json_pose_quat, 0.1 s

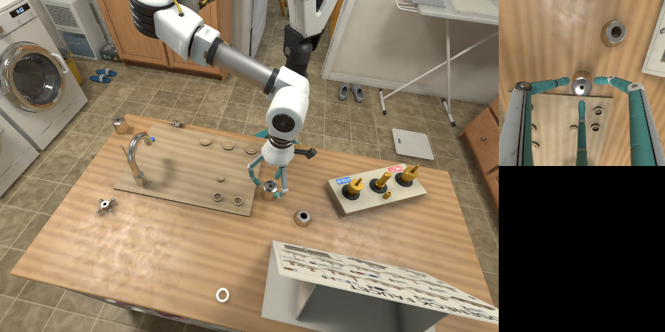R 423 -457 60, -1 0 -100, 32 -95 0, 57, tips 0 -35 199, 30 17 200, -30 18 199. Base. Camera 699 -757 698, -47 36 -81, 55 83 5
{"arm": {"position": [0.423, -0.457, 0.060], "rotation": [0.001, -0.987, -0.162, 0.003], "gripper": 0.057, "thumb": [0.000, -0.035, 0.199], "index": [0.030, 0.017, 0.200], "middle": [-0.030, 0.018, 0.199]}, "base": [0.000, 0.000, 0.000]}

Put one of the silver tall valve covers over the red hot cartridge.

{"arm": {"position": [0.423, -0.458, 0.043], "rotation": [0.001, -0.987, -0.162, 0.001], "gripper": 0.058, "thumb": [0.000, -0.036, 0.199], "index": [0.031, 0.017, 0.200]}}
